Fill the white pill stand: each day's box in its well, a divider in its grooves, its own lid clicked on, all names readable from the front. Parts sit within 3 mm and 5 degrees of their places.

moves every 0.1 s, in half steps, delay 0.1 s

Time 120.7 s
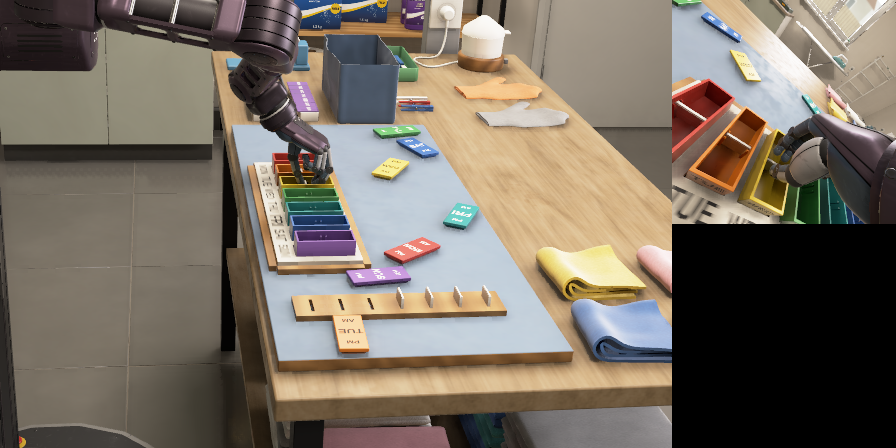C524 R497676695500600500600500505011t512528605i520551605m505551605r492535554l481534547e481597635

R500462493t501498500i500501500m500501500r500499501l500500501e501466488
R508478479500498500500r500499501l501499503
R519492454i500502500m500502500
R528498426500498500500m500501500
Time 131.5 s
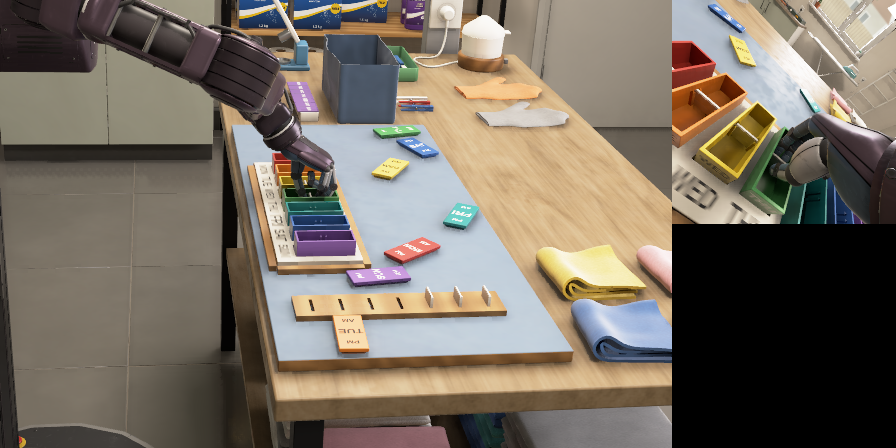C524 R499680681500600500598500518009t512528605i520550605m505550605r492534551l482534546e474609614

R499480502r499500503
R499462502
R497452500r500500502l501499502e503470492
R496452502e503468492
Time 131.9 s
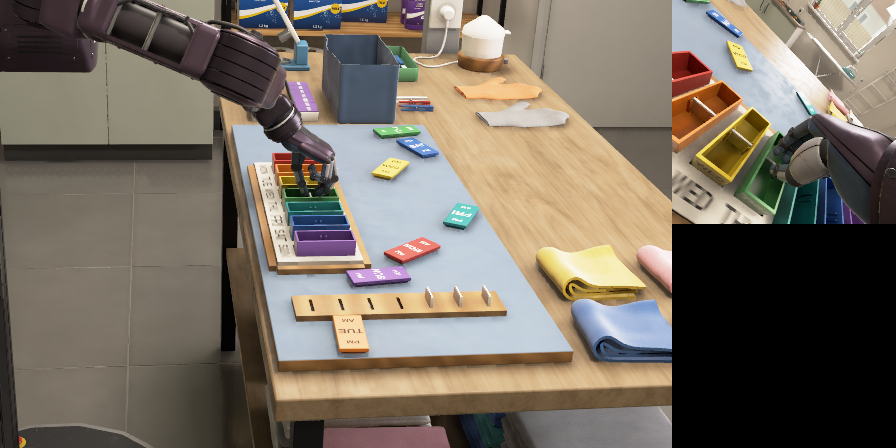C524 R499675681500600500598500518010t512528605i520550605m505550605r491534554l482534548e475607614

R498470503l500500501e502480497
R499488502l500500501e501490498
R499498502r500499501
hold
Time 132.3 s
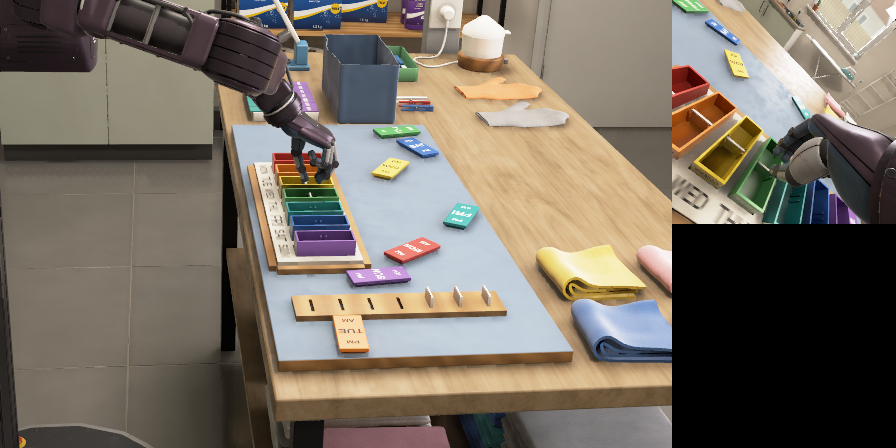C524 R499670681500600500598500518010t512528605i520550605m505550605r492534555l482533550e475602613

hold
B502497497
B508488486
B517475472
B524464460
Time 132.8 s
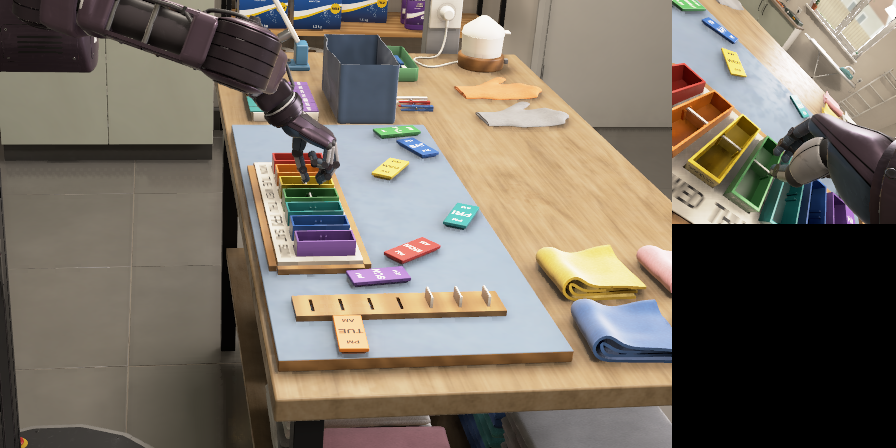C524 R500670678500600499599500517010t512528605i520550605m505550605r492533556l482533550e476602610

B528456452
B530452448
B529454449
B526459455
